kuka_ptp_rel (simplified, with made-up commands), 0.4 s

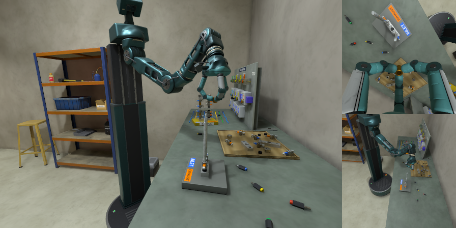R joints -13 56 81 -25 -104 -153, 633 85 259, -1 1 -100, -89 45 1, 12, tips 0 -14 136, 12 7 137, -13 7 136. Torso joints 713. Base. Camera 1047 -380 342, -82 53 -20, 55 84 -3

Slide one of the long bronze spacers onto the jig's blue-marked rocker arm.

PTP_REL {A1 3.42, A2 0.96, A3 -2.35, A4 -0.89, A5 1.06, A6 1.96}
GRIP(0.0)
SET_thumb({thumb_x 0.0, thumb_y -1.0, thumb_z 1.3})
SET_index({index_x -0.4, index_y -1.2, index_z -0.5})
SET_middle({middle_x 0.3, middle_y -1.2, middle_z 0.3})
